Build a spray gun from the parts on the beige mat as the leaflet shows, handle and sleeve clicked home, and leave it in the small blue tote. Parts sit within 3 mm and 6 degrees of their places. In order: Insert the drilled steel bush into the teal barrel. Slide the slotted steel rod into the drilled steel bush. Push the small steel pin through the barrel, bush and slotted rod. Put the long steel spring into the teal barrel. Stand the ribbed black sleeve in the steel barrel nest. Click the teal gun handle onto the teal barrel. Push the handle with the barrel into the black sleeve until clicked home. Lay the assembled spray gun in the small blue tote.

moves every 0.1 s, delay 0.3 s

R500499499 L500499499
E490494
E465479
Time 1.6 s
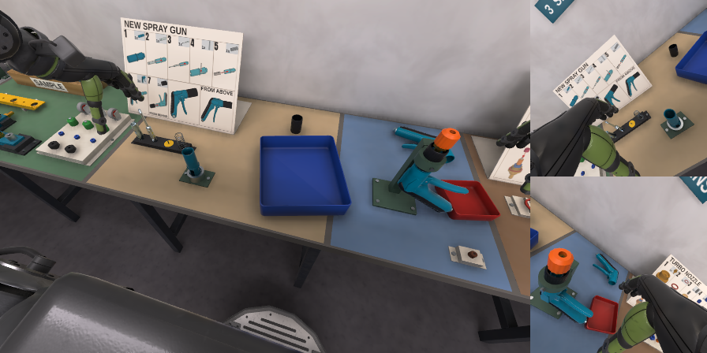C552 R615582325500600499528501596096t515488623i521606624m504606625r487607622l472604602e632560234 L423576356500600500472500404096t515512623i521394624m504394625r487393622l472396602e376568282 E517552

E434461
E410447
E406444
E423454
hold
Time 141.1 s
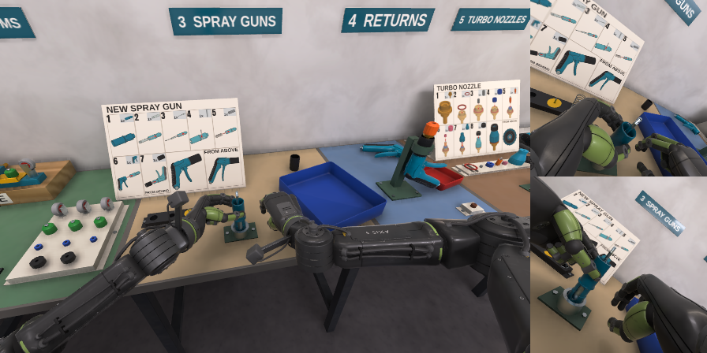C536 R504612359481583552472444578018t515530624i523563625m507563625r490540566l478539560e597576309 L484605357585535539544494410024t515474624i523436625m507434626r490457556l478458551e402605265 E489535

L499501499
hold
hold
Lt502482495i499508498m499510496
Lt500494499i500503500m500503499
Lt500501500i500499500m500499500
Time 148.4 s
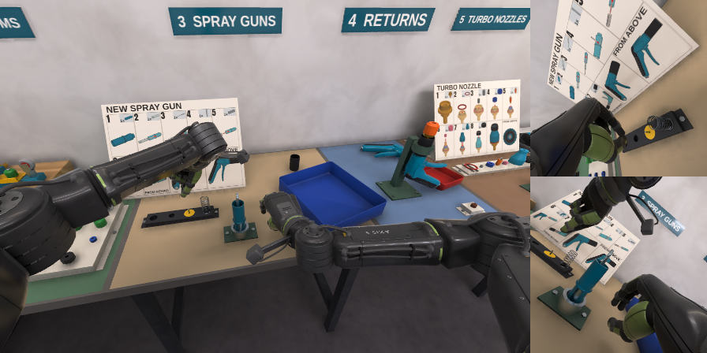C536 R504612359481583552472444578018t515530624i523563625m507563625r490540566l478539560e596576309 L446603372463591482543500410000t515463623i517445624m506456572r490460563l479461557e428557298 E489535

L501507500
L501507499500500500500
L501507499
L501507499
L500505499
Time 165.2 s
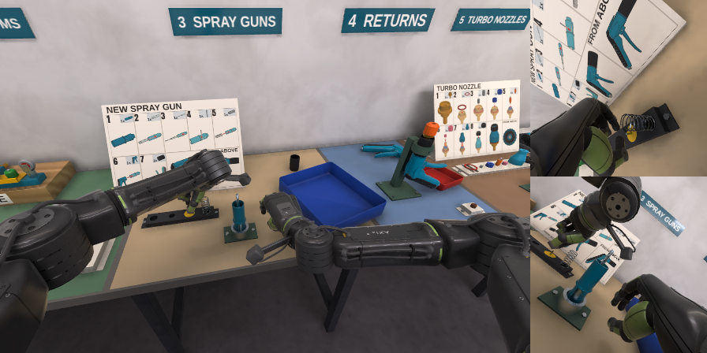C536 R504613359481583552472444578018t515530624i523563625m507563625r490540566l478539560e596576309 L445620372461590481544500410002t517466607i518441608m506457574r490460566l478461560e429565298 E489535

L499502499
hold
hold
hold
Lt500495500i500505500
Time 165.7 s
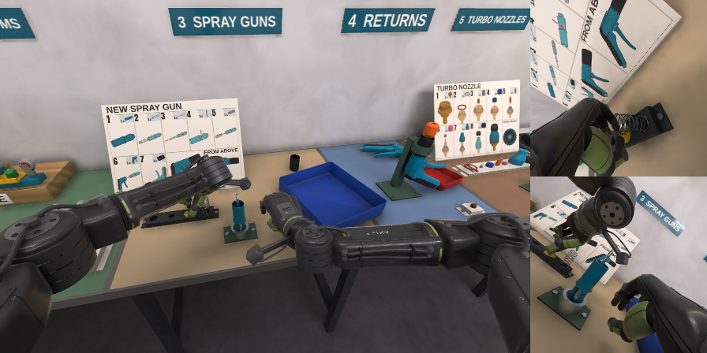C536 R504613359481583552472444578018t515530624i523563625m507563625r490540566l478539560e596576309 L445622372460590481544500410002t517466607i518441608m506457574r490460566l478461560e429567298 E489535

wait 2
Li501505500
Lt500499500
Lt500497500
Lt500501500i500501500
L500499498t500498498i500503498m500500499r500500499l501500499
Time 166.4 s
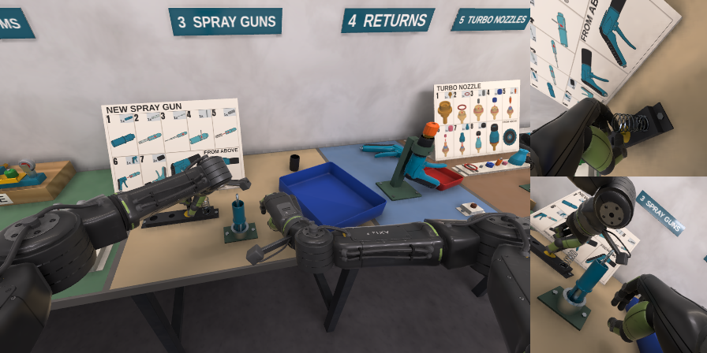C536 R504613359481583552472444578018t515530624i523563625m507563625r490540566l478539560e596576309 L445622372461590481544500410000t517461607i519447608m506457574r490460566l478461560e429567298 E489535

Lm500500497r500500497l501500497
Lt501497498i501504497
Lm500500497r500500497l500500497
Li501504498m500500497r500500497l500500498
Lm500500497r500500497l500500498
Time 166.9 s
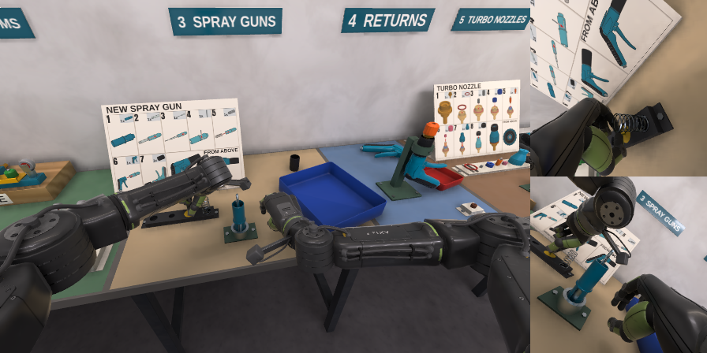C536 R504613359481583552472444578018t515530624i523563625m507563625r490540566l478539560e596576309 L445622372461590481544500410000t517461606i519447608m506456572r490460564l479461558e429566298 E489535

Lm500500497r500499498l500499498
hold
hold
Lm500500499r499499499l500499499
L499499499
L499499500
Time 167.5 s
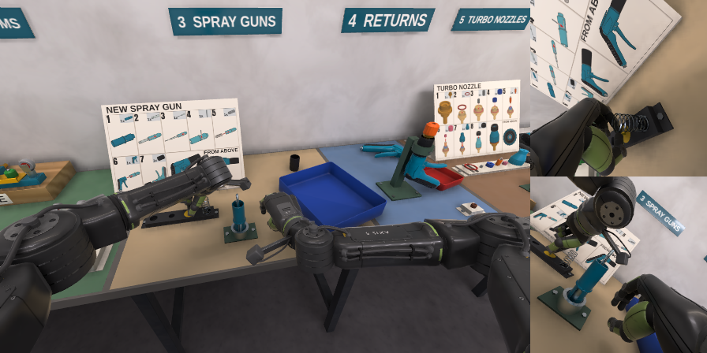C536 R504613359481583552472444578018t515530624i523563625m507563625r490540566l478539560e596576309 L445622372461590481544500410000t518461606i519447608m507456567r490459560l479460554e429566298 E489535

L499498500
L499496500
L499494500
L499495500
L499496499
hold
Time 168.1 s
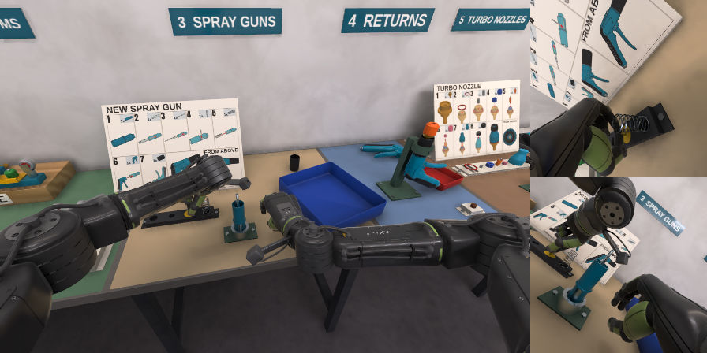C536 R504613359481583552472444578018t515530624i523563625m507563625r490540566l478539560e596576309 L445622373461590481543500410000t518461606i519448608m507456567r490459559l478459554e430566298 E489535

hold
hold
L499497499
L499496499
L499493499
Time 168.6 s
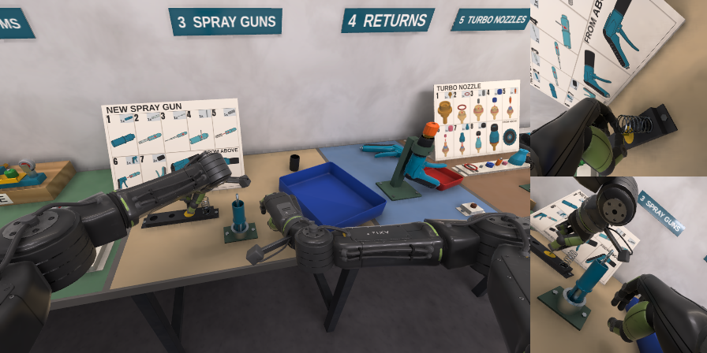C536 R504613359481583552472444578018t515530624i523563625m507563625r490540566l478539560e596576309 L445621373461590481543500410000t518461606i519448608m507456567r490459559l478459554e429566298 E489535

L500489499
L500480498
L501474497501501498500
L503475496502501493500
L505482493504502486500e477491494
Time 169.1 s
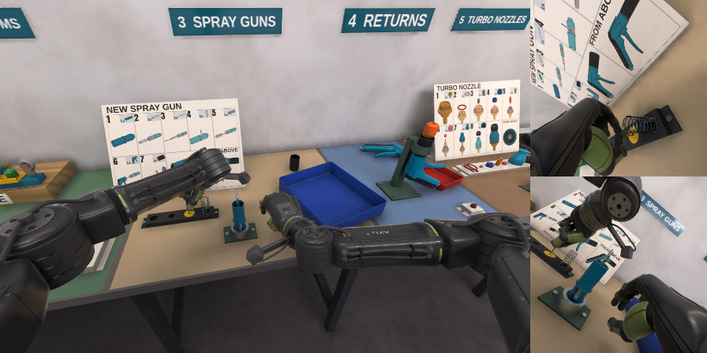C536 R504613359481583552472444578018t515530624i523563625m507563625r490540566l478539560e596576309 L445616373460590481544500410000t518461606i520448608m507456567r490459559l478459554e429563298 E489535

L507488491506503480500e468499489
L509492489507503477500e465506486
L510494490508504475500
L511497489508504475500
L511494489508504475500
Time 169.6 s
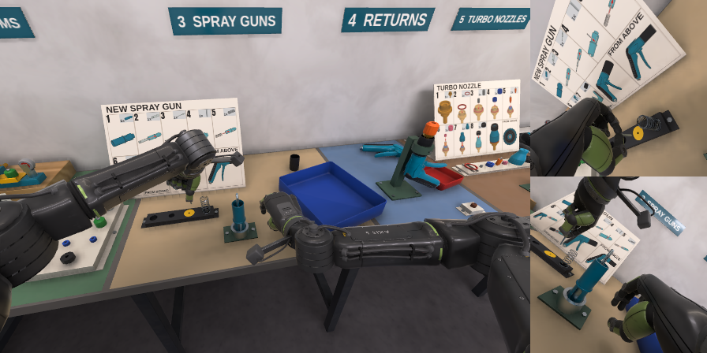C536 R504612359481583552472444578018t515530624i523563625m507563625r490540566l478539560e596576309 L449607370486599491540497408000t518461606i520448608m507456567r490459559l478459554e415560294 E489535

L511497489508504475500
L511497490508503474500
L511497490508503474500
L511499490508504475500e480521477
L511501490507504477500
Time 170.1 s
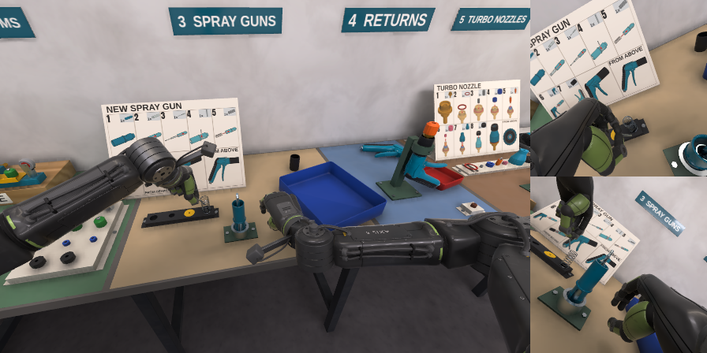C536 R504612359481583552472444578018t515530624i523563625m507563625r490540566l478539560e597576309 L458605365532595505531495405000t518461606i520448608m507456567r490459559l478459554e400571283 E489535

L511503491507503478500
L511507492507503479500
L512512493506503482500
L512515494505503484500
L511518494504502486500
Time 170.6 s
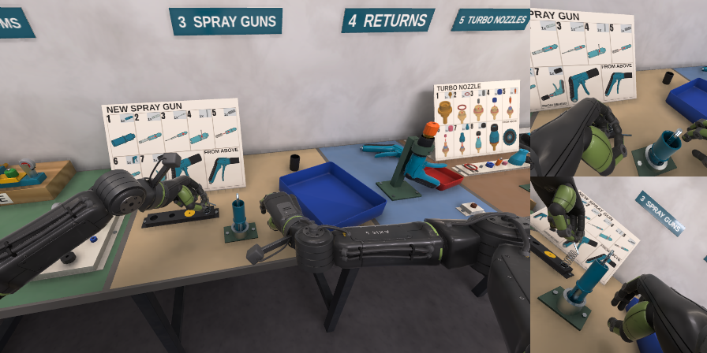C536 R504612359481583552472444578018t515530624i523563625m507563625r490540566l478539560e597576309 L465605361568572514524496403000t518461606i520448608m507456567r490459559l478459554e392583272 E489535

L510521495504501488500
L511522495504501489500
L510520496504502490500
L508516497503501492500
L505509498502500495500
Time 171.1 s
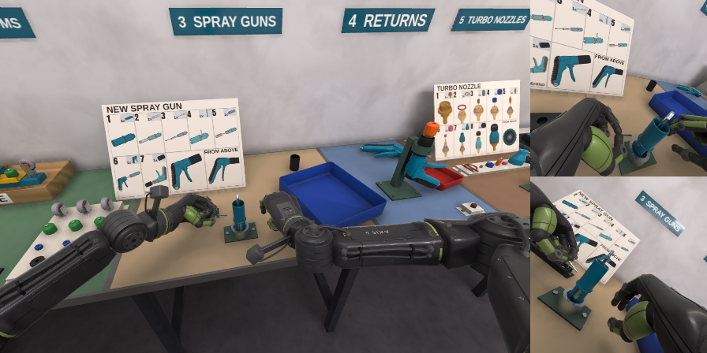C536 R504612359481583552472444578018t515530624i523563625m507563625r490540566l478539560e597576309 L472615358584551517520499402000t518461606i520448608m507456567r490459559l478459554e393595265 E489535

L502504498501500497500
hold
L500499499
hold
hold
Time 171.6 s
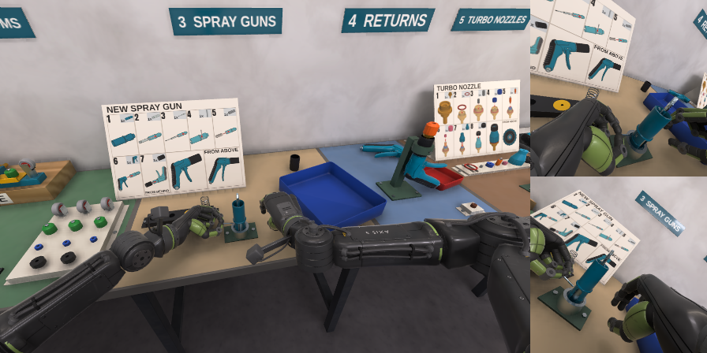C536 R504612359481583552472444578018t515530624i523563625m507563625r490540566l478539560e597576309 L474619358589543517519501402000t518461606i520448608m507456567r490459559l478459554e395599263 E489535

L501498498500502498500
L501497497500503496500e495490504
L501497497501503496500
L501497497501503496500
L501497498500502497500
L500498499
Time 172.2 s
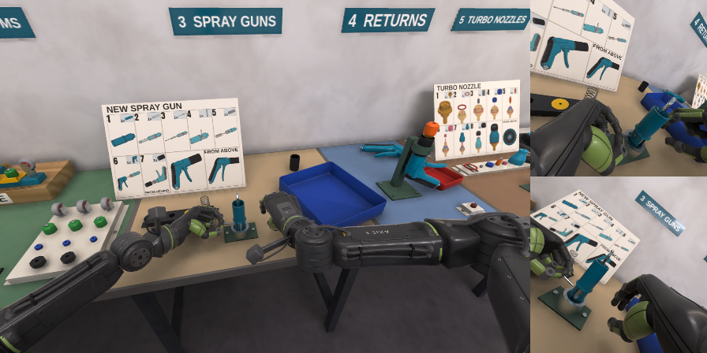C536 R504612359481583552472444578018t515530624i523563625m507563625r490540566l478539560e597576309 L475619357591539515516500401000t518461606i520448608m507456567r490459559l478459554e393596264 E489536

hold
hold
L500499499500499500500
L501499500500498501500
Le500499501
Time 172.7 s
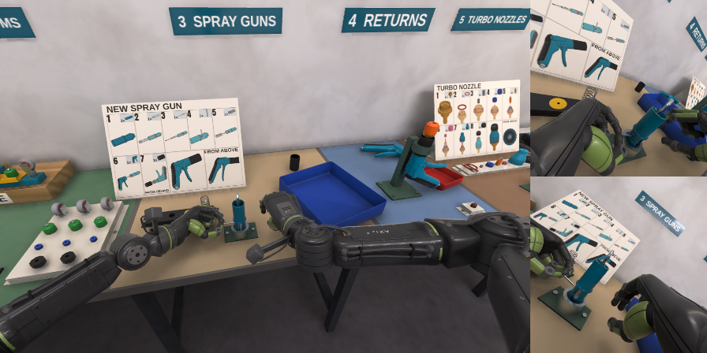C536 R504612359481583552472444578018t515530624i523563625m507563625r490540566l478539560e597576309 L475618357592537513514500401000t518461606i520448608m507456567r490459559l478459554e393596264 E489535

L503499499
L503499499
L503499499
L503499499
hold
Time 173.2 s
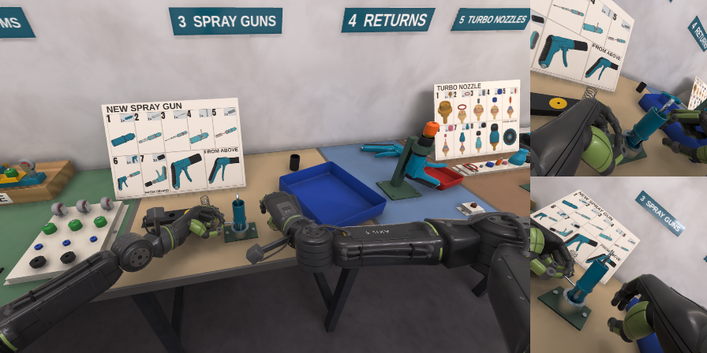C536 R504612359481583552472444578018t515530624i523563625m507563625r490540566l478539560e597576309 L475618357592537515516500401000t518461606i520448608m507456567r490459559l478459554e393596264 E489535

hold
hold
Li500501499
Lm500500501l501501501
Lr500500501
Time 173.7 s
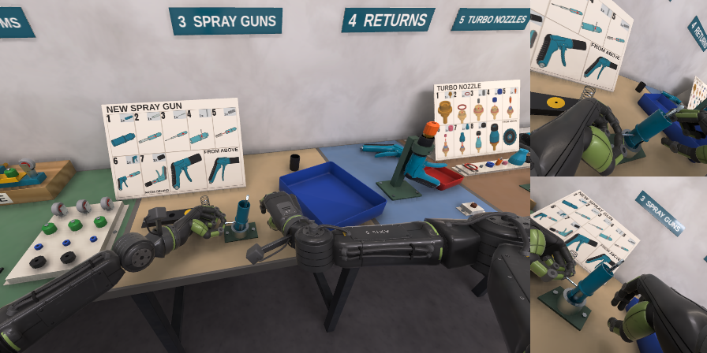C536 R504612359481583552472444578018t515530624i523563625m507563625r490540566l478539560e597576309 L476618357592537515516500401000t518461606i520448608m507456567r490459559l478459554e393596264 E489535

hold
hold
hold
L500499499500499501500
L500498498500497504500
L500497497500496506500
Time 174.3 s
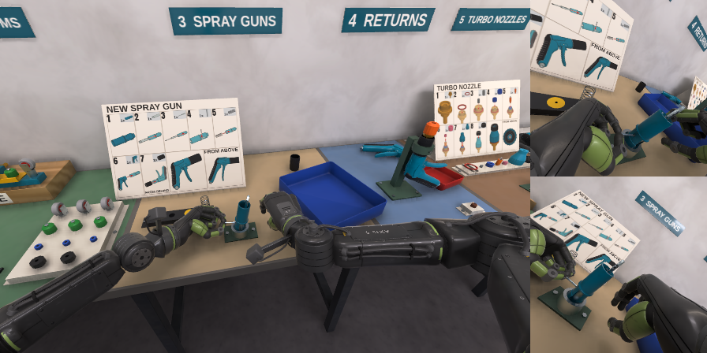C536 R504612359481583552472444578018t515530624i523563625m507563625r490540566l478539560e597576309 L476618357592537515516500401000t518461606i519447608m507456568r490459560l479460555e393596264 E489535

L499496498500495507500
L499496498499494508500
L500496498499494509500
L501496497499494509500
L501496497500494508500
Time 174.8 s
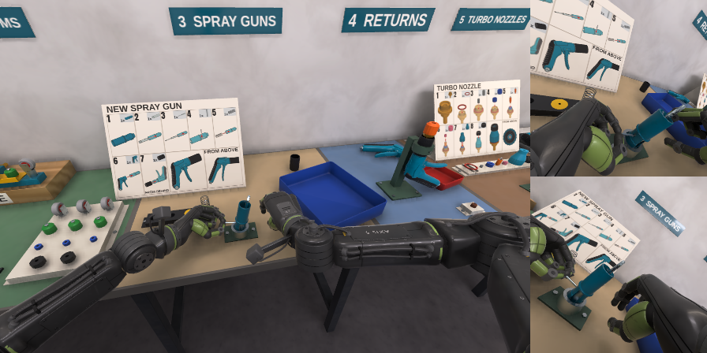C536 R504612359481583552472444578018t515530624i523563625m507563625r490540566l478539560e597576309 L476618356587546520522501402000t518460606i519447608m507456568r490459560l479460555e395601262 E489535

L500497498500495507500
L500497498500497505500
L500497499
L500498499500499501500
hold
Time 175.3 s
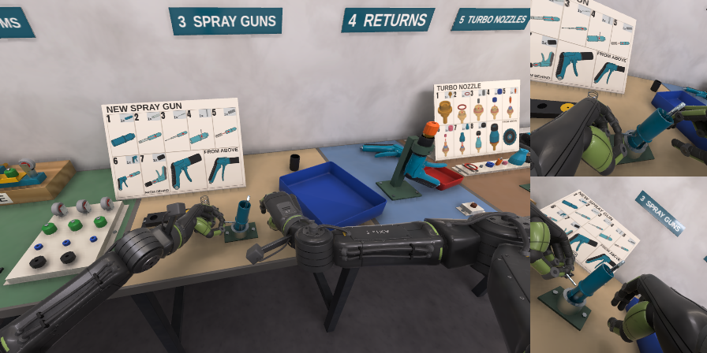C536 R504612359481583552472444578018t515530624i523563625m507563625r490540566l478539560e597576309 L476617356577558527531504405000t518460606i519447608m507456568r490459560l479460555e398604263 E489535

hold
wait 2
L501500499
hold
L502500499
hold
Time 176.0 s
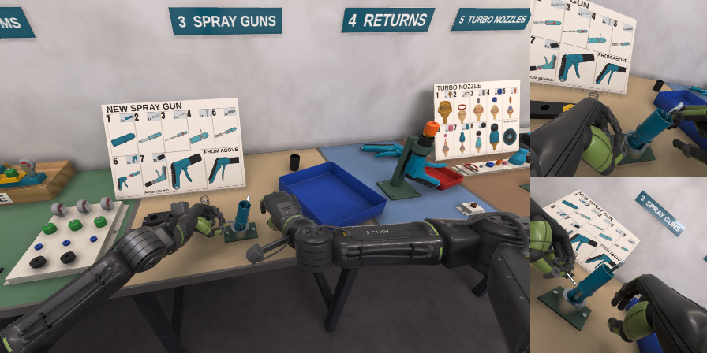C536 R504612359481583552472444578018t515530624i523563625m507563625r490540566l478539560e597576309 L476617356575559528532504405000t518460606i519447608m507456568r490459560l479460555e399604263 E489535

hold
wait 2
L501499499
L502499499
L503499500
L503499500
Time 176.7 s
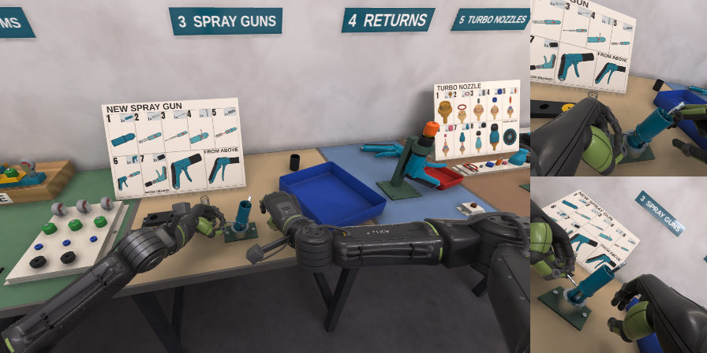C536 R504612359481583552472444578018t515530624i523563625m507563625r490540566l478539560e597576310 L476617356575559528532504405000t518460606i519447608m507456568r490459560l479460555e399604263 E489535

L503499500
hold
L503499499
Li500502500
L503500499
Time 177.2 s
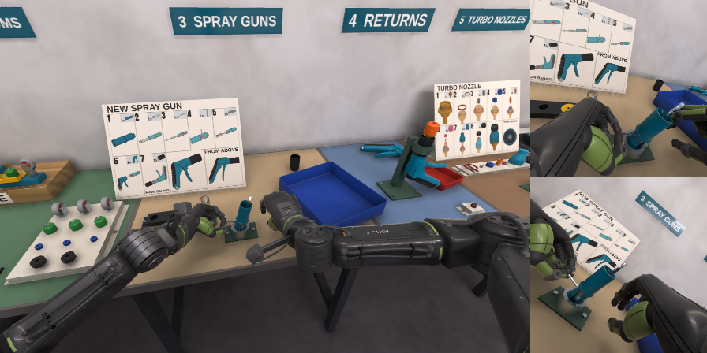C536 R504612359481583552472444578018t515530624i523563625m507563625r490540566l478539560e597576310 L477617356575559528532504405000t518460606i519447607m507456568r490459560l479460555e400605263 E489535

Lm500500499r500500499
Lt500497498l500500499
L502499499
hold
L501499499
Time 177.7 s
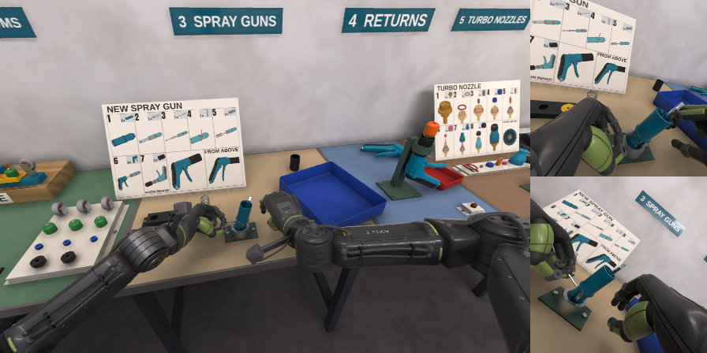C536 R504612359481583552472444578018t515530624i523563625m507563625r490540566l478539560e597576310 L477617356575559528532504405000t518460606i519448607m507456567r490459560l479460554e400605263 E489535

L500499499
L499498499
hold
L499498499t500499500i500503498
hold
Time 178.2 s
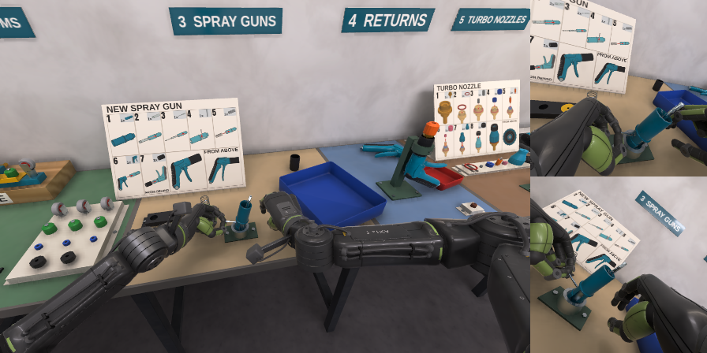C536 R504612359481583552472444578018t515530624i523563625m507563625r490540566l478539560e597576310 L477617356576559528532504405000t518460605i519448608m507456567r490459559l478460554e399604263 E489535

hold
hold
Lr500499499
hold
L498497498t501500500i500500499m500500501r500500501l501500501
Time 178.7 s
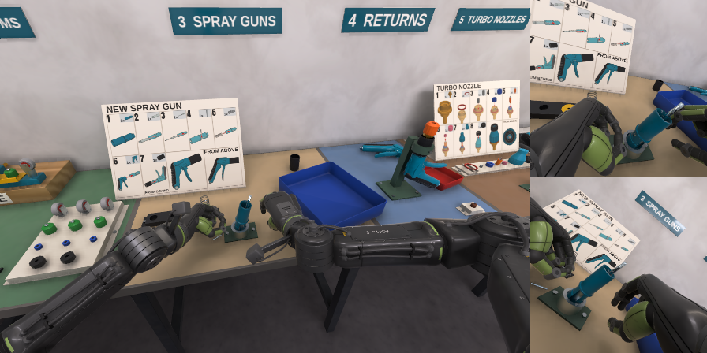C536 R504612359481583552472444578018t515530624i523563625m507563625r490540566l478539560e597576310 L476616356575559528532504405000t518460605i519448607m507456567r490459559l478460554e399604263 E489535

L495496498t500504500i499495500m500500502
L490494497499500502500t500507501i499491500m500500507r500503504l501501506
L488494496497499504500i499492501r500501506l500501505e490488501
L490495496495497508500m499500505e494487506
L493496495493495512500r500500502e500488512
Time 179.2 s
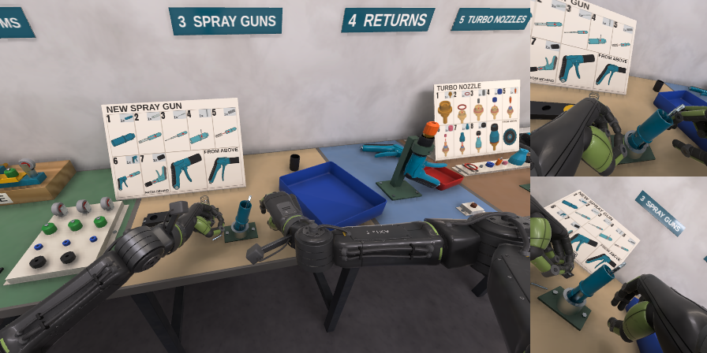C536 R504612359481583552472444578018t515530624i523563625m507563625r490540566l478539560e597576309 L474615355575560528532504405000t518463606i519444607m507457569r490459561l479460556e397603263 E489535

L496497495492494515500t500501500m500500501r500500501e506488518
L497498495490493517500e510486522
L499499496490493518500
L499499496490493519500
L499501496489493519500
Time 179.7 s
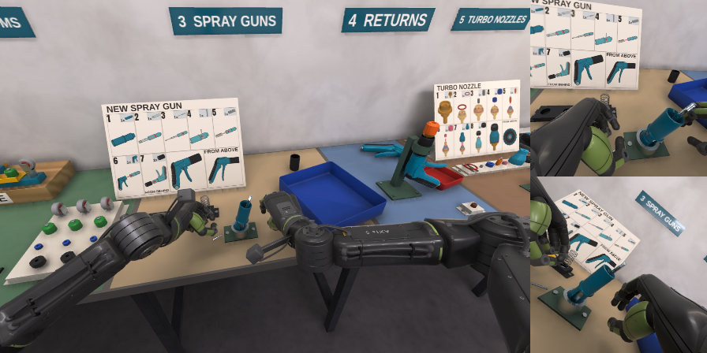C536 R504612359481583552472444578018t515530624i523563625m507563625r490540566l478539560e597576310 L470615353557579524540499408004t518467606i518439608m506457574r490460566l478461559e398596269 E489536

L499500496489493519500
L499500496490493519500
L499501496490493518500
L500502497490493517500
L500503497491494515500
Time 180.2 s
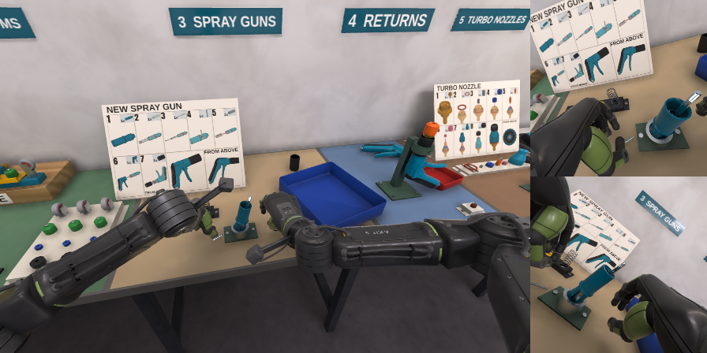C536 R504612359481583552472444578018t515530624i523563625m507563625r490540566l478539560e596576309 L468617351524596512552498415004t518467606i518439608m506457574r490460566l478461559e408589283 E489535

L499505497495496510500
L499507498497497506500
L499507499e503498502
L499504499
L499502499
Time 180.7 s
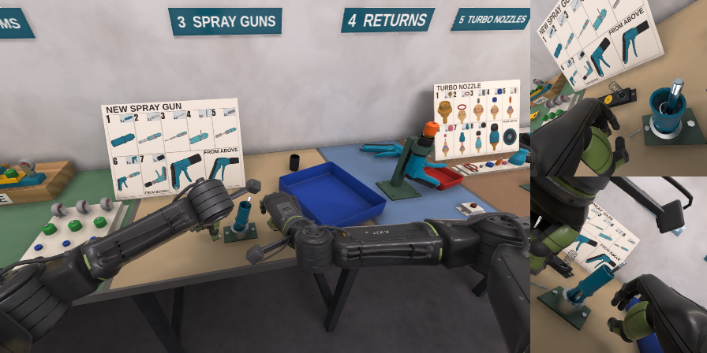C536 R504612359481583552472444578018t515530624i523563625m507563625r490540566l478539560e596576309 L466620350500600501560500420004t518467606i518439608m506457574r490460566l478461559e418585290 E489535

hold
hold
hold
L501503501
L502508503500499500500
L502512503
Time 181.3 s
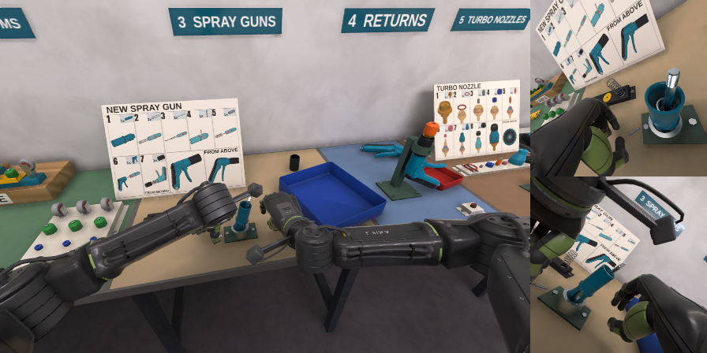C536 R504612359481583552472444578018t515530624i523563625m507563625r490540566l478539560e596576309 L466621350500600500561500420004t518467606i518439608m506457574r490460566l478461559e418585290 E489535

L501512502
L500510501
L500506499
L500503499
L499500499
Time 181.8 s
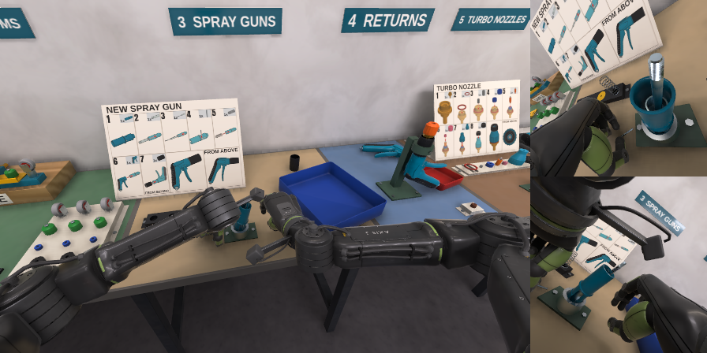C536 R504612359481583552472444578018t515530624i523563625m507563625r490540566l478539560e596576309 L467627351500600500561500421004t518467606i518439608m506457574r490460566l478461559e420587290 E489535

hold
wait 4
L500500499
hold
L500500499
L499500499
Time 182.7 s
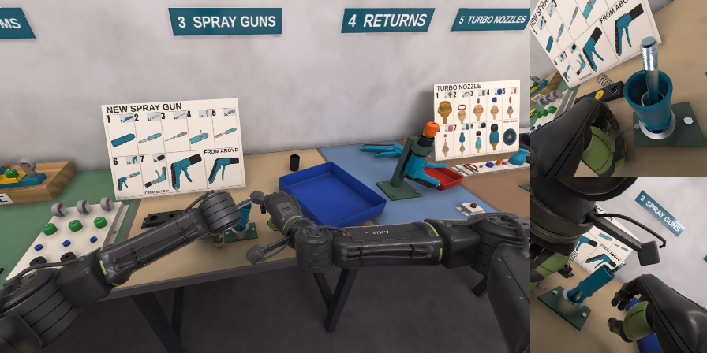C536 R504612359481583552472444578018t515530624i523563625m507563625r490540566l478539560e596576309 L467628351500600500561500421004t518467606i518439608m506457574r490460566l478461559e420588289 E489535

hold
L499500499
L500501499
hold
hold
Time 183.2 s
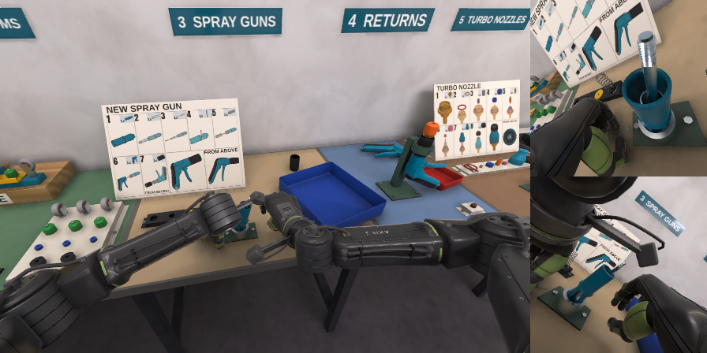C536 R504612359481583552472444578018t515530624i523563625m507563625r490540566l478539560e596576309 L467629351500600500561500421004t518467606i518439608m506457574r490460566l478461559e420588289 E489535

hold
Lt500495500i501505500
hold
Li500505500
Li500505500
Li500505500
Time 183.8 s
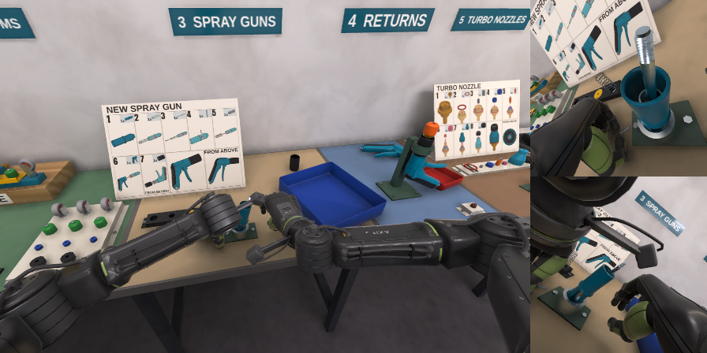C536 R504612359481583552472444578018t515530624i523563625m507563625r490540566l478539560e596576309 L467629351500600500561500421000t518464606i519443608m506457574r490460566l478461559e420588289 E489535

L499499499t500499500
Lt500498500
L499500499t500496500
Lt500495500
Lt500499499i500502499m500500499
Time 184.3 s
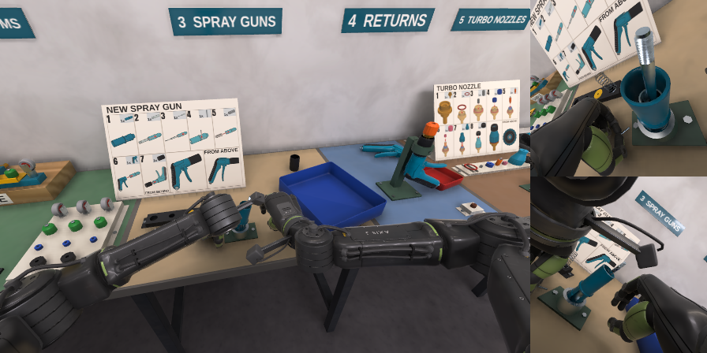C536 R504612359481583552472444578018t515530624i523563625m507563625r490540566l478539560e596576309 L467629351500600500561500421000t518462607i519448608m507457574r490460566l478461559e420588289 E489535

Lt501498497i501505497m500500497r500500498l500500498
L499501500r500500497l501500497
Lt500496498m500500497
Lm500500497r500500497l501499497
hold
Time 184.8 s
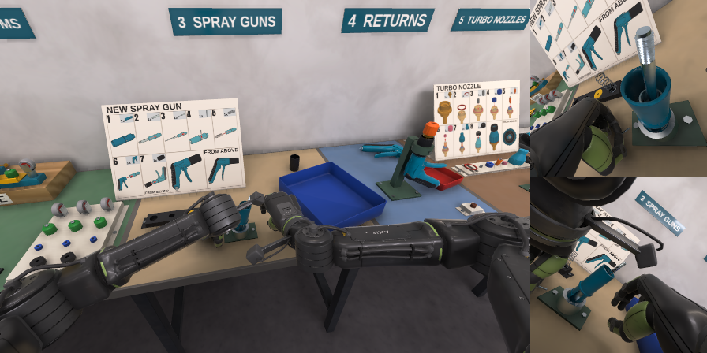C536 R504612359481583552472444578018t515530624i523563625m507563625r490540566l478539560e596576309 L467629352500600500561500421000t518461606i519449608m507457572r490460564l479461558e420588289 E489535

Lm500500497r500500497l500500498
Lm500500497r500500497l500500498
L500499499
L500498499m500500497r500499498l500499498
L500495499
L500492499
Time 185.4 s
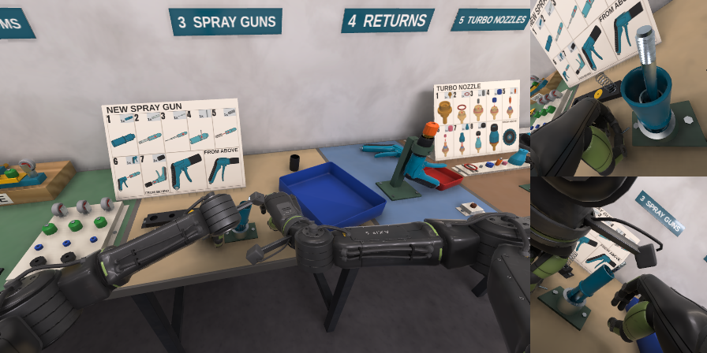C536 R504612359481583552472444578018t515530624i523563625m507563625r490540566l478539560e596576309 L467629352500600500561500421000t518461606i519448608m507456567r490460559l479460554e420588289 E489535

L500488499m500499499r500498499l500499500
L500485498
L499486498
L499490499
L499493499
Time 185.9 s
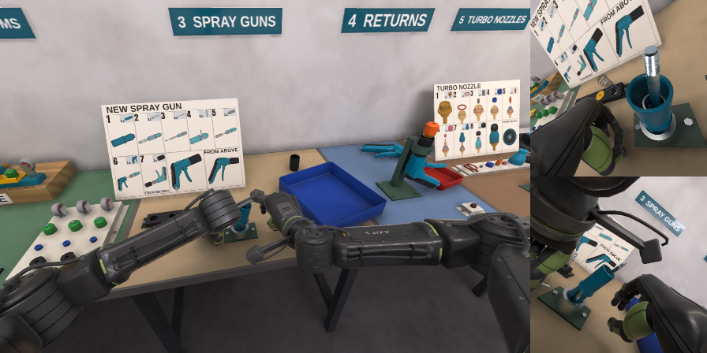C536 R504612359481583552472444578018t515530624i523563625m507563625r490540566l478539560e596576309 L467626351500600500561500421000t518461606i519448608m507456564r490458557l478459552e420587290 E489535

hold
hold
hold
R500499499501500500500 L501497500499502501500
R500499499503500501500 L502494501499506502500
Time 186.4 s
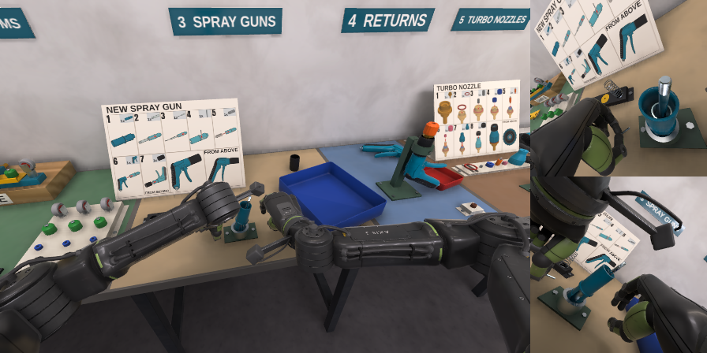C536 R504612359481583552472444578018t515530624i523563625m507563625r490540566l478539560e596576309 L467622351500600500561500421000t518461606i519448608m507455564r490458557l478459552e420586290 E489535

R501501499505500502500 L503490502498511503500
R502501499507500502500 L505488502496515504500
R503501499509500503500 L507488504495518505500
R502501499509500503500 L509491506495520505500
R502502499509500503500 L511495507496519505500
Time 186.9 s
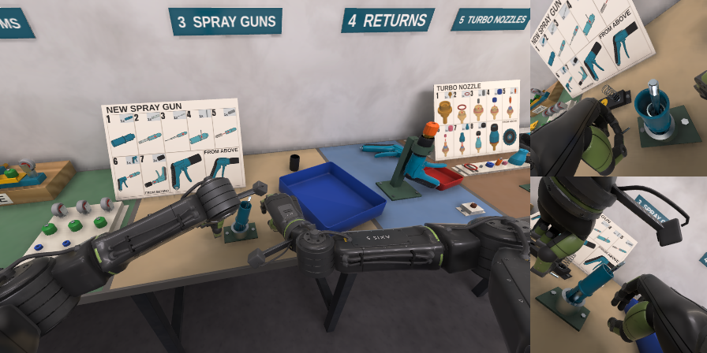C536 R504613359479579558473439574018t515530624i523563625m507563625r490540566l478539560e597579308 L469619352495600497549500413000t518461606i519448608m507455564r490458557l478459552e420582292 E489535

R502501499509500503500 L511499507497517505500e505490505
R502501499509500503500 L508500505497513504500
R502501499508500503500 L505499503498509502500
R501501499506500502500
R500500499504500501500
